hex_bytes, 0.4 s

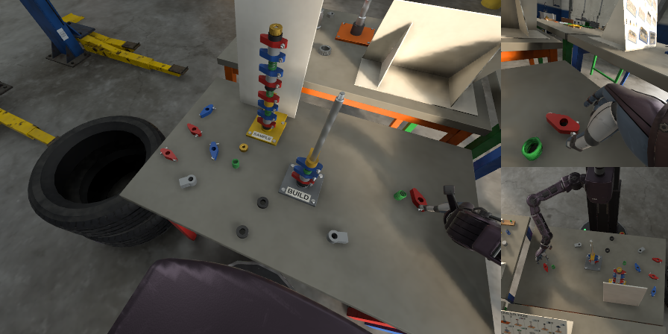R 523 567 219, -5 87 49, 99 0 11, 41, tips 12 3 105, 12 75 106, 5 36 62, -8 34 55, -18 34 49. Base. Head 24 59. Camera 1337, 0 85 52, 100 0 0

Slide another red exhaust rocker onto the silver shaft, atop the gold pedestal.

8467F39CF8567FE778AB08017E48018007DF801800800800800800800800800800800800800800800
